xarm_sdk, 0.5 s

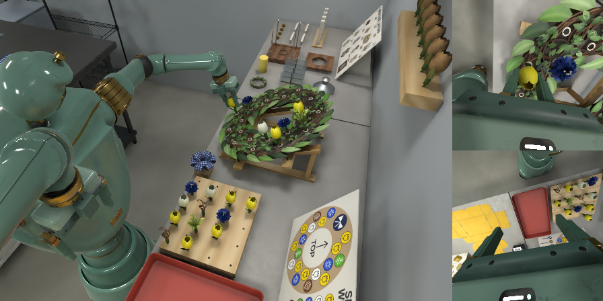R 306 -165 432, 0 0 -100, 0 100 0, 110. L 315 649 113, 35 1 -94, 94 1 35, 33. Base. Camera 662 -338 971, -24 62 -75, 94 35 -1
right.set_servo_cartesian([306.5, -164.9, 432.1, -180.0, 0.0, 180.0])
right.set_gripper_position(850)
left.set_servo_cartesian([315.0, 649.0, 112.7, 159.3, -0.4, 90.6])
left.set_gripper_position(259)
base.move(0.0, 0.0, 0.0)

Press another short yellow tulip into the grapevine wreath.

right.set_servo_cartesian([307.1, -164.4, 432.1, -180.0, 0.0, 180.0])
left.set_servo_cartesian([320.3, 649.1, 98.6, 159.2, -0.3, 90.5])
left.set_gripper_position(222)
base.move(-0.1, 0.0, 0.0)
